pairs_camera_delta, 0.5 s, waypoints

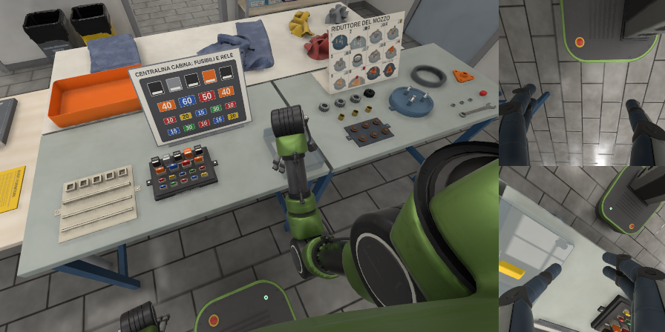R 120 -18 781, -5 62 78, -49 67 -56, 60, tips 0 -39 145, 12 38 146, -12 38 147. L -272 577 740, -4 53 85, 24 83 -51, 126, tips 0 75 145, 12 -74 147, -12 -74 147. Base. Head -21 56. Camera 1566, 0 -56 -83

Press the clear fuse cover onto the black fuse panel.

R: position x=+53 y=-84 z=+76 rotation rx=+2.2 ry=+21.2 rz=+26.6 grip=+1 thumb thumb_x=+0 thumb_y=+0 thumb_z=+0 index index_x=+0 index_y=+1 index_z=+0 middle middle_x=+0 middle_y=+1 middle_z=+0 | L: position x=+0 y=+0 z=+0 | base forward=+0 left=+0 turn_left=+0.0 | head pan=-0.1 tilt=+0.0
